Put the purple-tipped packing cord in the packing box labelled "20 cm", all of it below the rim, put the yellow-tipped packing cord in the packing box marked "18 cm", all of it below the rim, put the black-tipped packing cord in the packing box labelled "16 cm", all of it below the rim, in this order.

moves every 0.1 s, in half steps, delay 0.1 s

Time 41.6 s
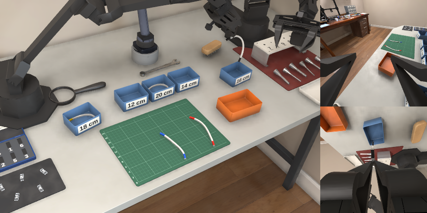C541 R564649512558579518456511589003 L599648489458540418416517552066

hold
hold
R500514494498498508500
R496548484493498517500
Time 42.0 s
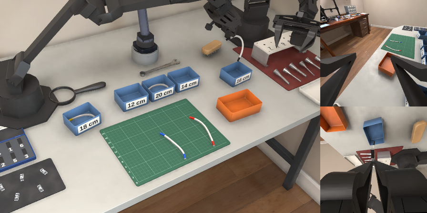C541 R564649512558579518456511589003 L599648489458540418416517552066

R496576478490500522500
R498584479490502520500
R505572505495502509500
R510560536501504496500
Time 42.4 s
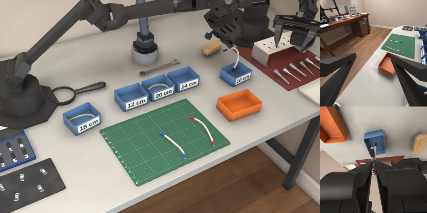C541 R563661510548586515454510588003 L599648489458540418416517552066

R518546559506508485500
R526544570509510482500
R536538556512518479500
R544532535513526477500
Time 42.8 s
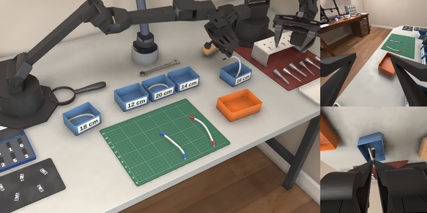C541 R566672515551585514458510590003 L599648489458540418416517552066

R546528515512530479500
R543526502511528482500
R536526491508524486500
R529520485505518489500
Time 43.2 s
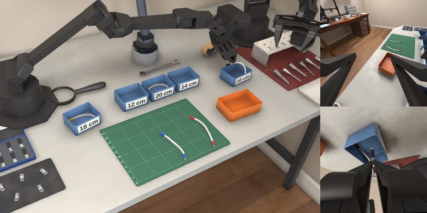C541 R571680519560579511474507596003 L599648489458540418416517552066

R520508489
R514494494502504492500
hold
hold
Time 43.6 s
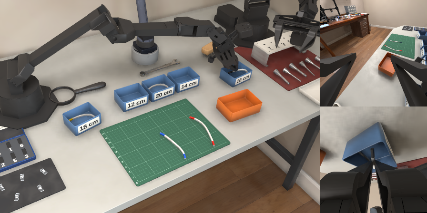C541 R574685518562578508481506598003 L599648489458540418416517552066

hold
R507490496501502498500
R507500498499502502500
R507502498
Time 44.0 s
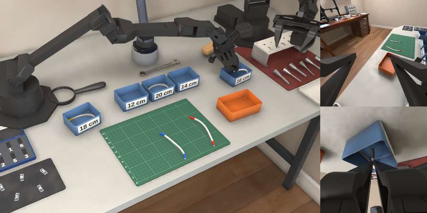C541 R574686518563577508481506598003 L599648489458540418416517552066

hold
R507484498501500498500
hold
hold
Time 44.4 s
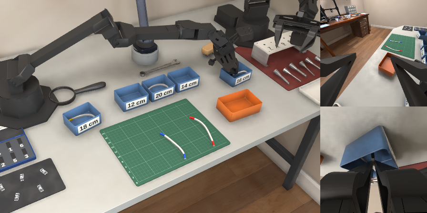C541 R574689517561579507481506598003 L599648489458540418416517552066

R507476498501500496512
hold
hold
hold
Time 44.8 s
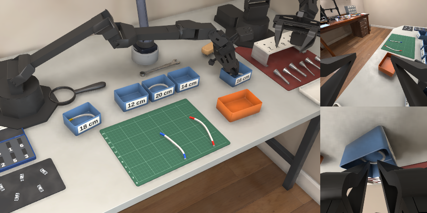C541 R574689517560579507481506598015 L599648489458540418416517552066

R508468500502500494500
R508434500504500487500
R509396498506500479500
R502358492508500473500
R496312484510502465518
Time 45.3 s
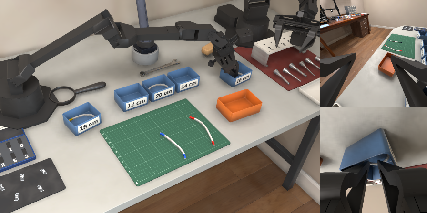C541 R574690517560580507481506598015 L599648489458540418416517552066

R471312469509504469500
R441336452507506475531
R414362438505506483500
R396376429504508485529
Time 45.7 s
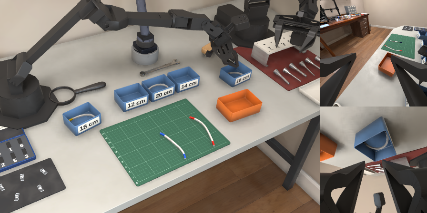C541 R570675514567573508483505598036 L599648489458540418416517552066

R388384425502508486500
R391390430502508486500
R421404448
R455422468
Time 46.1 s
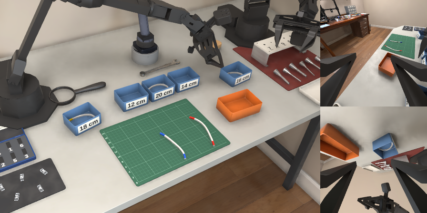C541 R553666503569572505487505599065 L599648489458540418416517552066

hold
hold
hold
hold
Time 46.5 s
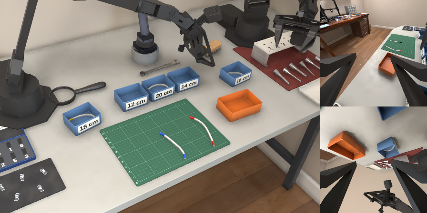C541 R547663500569572504488505599065 L599648489458540418416518552066

hold
hold
hold
hold
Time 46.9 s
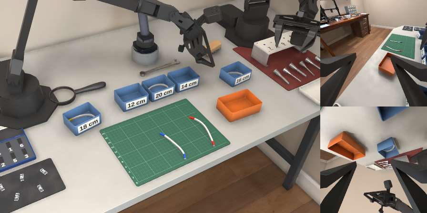C541 R547663500569572504488505599065 L599648489458540418416518552066

hold
hold
hold
hold
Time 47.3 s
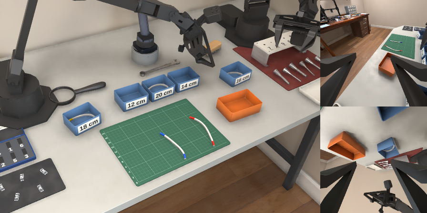C541 R547663500569572504488505599065 L599647488458540418416518552066

done
